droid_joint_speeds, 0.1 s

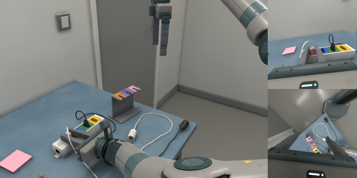R joints 0 111 17 119 -64 94 -147, 402 -484 313, 0 0 -100, 0 100 0, 128. L joints 79 -9 -122 65 -23 -40 -52, 767 -301 54, 74 -65 -18, -66 -75 0, 28. Torso joints 711. Camera 602 340 577, -11 -87 -48, -99 12 0

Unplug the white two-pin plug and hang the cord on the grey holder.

[-0.01, 0.00, 0.00, -0.01, 0.00, 0.00, -0.01, 0.00, 0.02, 0.00, 0.00, 0.01, 0.02, 0.00, -0.01, 1.00, 0.000]
